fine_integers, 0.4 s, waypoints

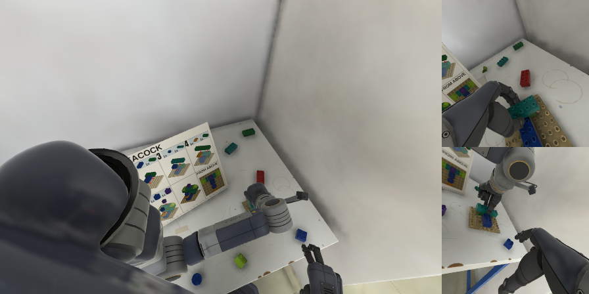R 279 -130 78, 33 10 -94, 90 27 34, 96, tips 15 -12 123, 24 105 124, 6 106 125, -10 40 67, -22 38 61. L 420 70 44, 15 -10 -98, -62 -79 -1, 25, tips 16 -26 123, 24 -66 125, 7 -66 125, -10 -43 56, -22 -41 51. Base. Head 33 50. Camera 92 41 711, 54 35 -77, 54 -84 0
27915,-13030,7835,17342,23256,4116,9600,1510,-1214,12304,2392,10500,12446,607,10616,12533,-1005,3991,6721,-2160,3841,6100,42044,6987,4383,29147,-10075,2660,2546,1573,-2583,12343,2376,-6642,12465,686,-6616,12480,-1003,-4300,5593,-2181,-4142,5089,0,0,0,5709,8742

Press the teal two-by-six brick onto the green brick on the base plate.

33140,-13702,10857,18271,23469,5082,6366,1514,919,12427,2382,8168,12552,603,8545,12533,-1012,3999,6596,-2069,3876,5988,42062,7056,4644,29207,-10097,2437,3190,1592,-2178,12348,2391,-7043,12482,674,-6969,12496,-1015,-4326,5576,-2143,-4143,5087,-3,-6,1,5709,8742
